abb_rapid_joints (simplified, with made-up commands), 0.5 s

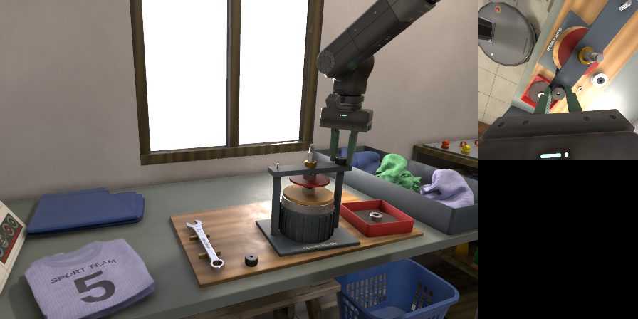R joints -11 38 89 0 53 73, 549 28 210, 0 0 -100, 88 47 0, 28. Torso joints 501. Base. Camera -19 618 423, 85 -45 -28, -47 -88 2
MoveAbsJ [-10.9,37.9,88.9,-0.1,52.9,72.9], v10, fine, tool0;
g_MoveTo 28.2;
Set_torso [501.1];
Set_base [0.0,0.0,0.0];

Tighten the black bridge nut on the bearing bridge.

MoveAbsJ [-10.9,38.2,88.5,0.1,53.5,135.7], v10, fine, tool0;
g_MoveTo 0.0;
Set_base [0.0,-0.1,0.0];
